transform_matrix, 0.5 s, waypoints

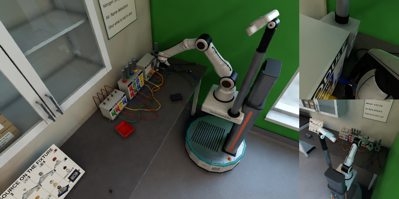R 759 -105 870, 34 20 -92, 0 -98 -21, 0, tips 23 51 155, 26 81 158, 9 61 105, -14 57 94, -30 55 85. Base. Camera -7 1182 2049, 39 -55 -73, -86 -51 -7
matrix: 0.942 -0.001 0.336 0.759 -0.071 -0.978 0.196 -0.105 0.329 -0.209 -0.921 0.870; gripper: 0.000; thumb: 0.023 0.051 0.155; index: 0.026 0.081 0.158; middle: 0.009 0.061 0.105; ring: -0.014 0.057 0.094; little: -0.030 0.055 0.085
base: 0.000 0.000 0.000

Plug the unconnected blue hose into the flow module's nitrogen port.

matrix: 0.941 0.001 0.339 0.775 -0.070 -0.978 0.197 -0.100 0.331 -0.209 -0.920 0.870; thumb: 0.030 0.083 0.134; index: 0.034 0.049 0.133; middle: 0.009 0.062 0.099; ring: -0.014 0.057 0.088; little: -0.029 0.057 0.079
